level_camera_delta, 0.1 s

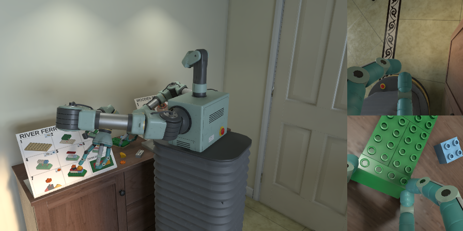R -298 697 1575, -42 85 31, 54 -3 84, 39, tips 0 -67 146, 5 6 146, -5 6 146. L -337 581 1037, -16 84 -52, -96 0 28, 56, tips 0 84 146, 12 -7 147, -9 -5 147. Base. Camera 728, 0 32 95, 100 -1 0

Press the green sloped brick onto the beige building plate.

R500503500500500500503t500540497i470477469m530477469 L500500500500500500501t500500500i500501500m500500500 B500500500
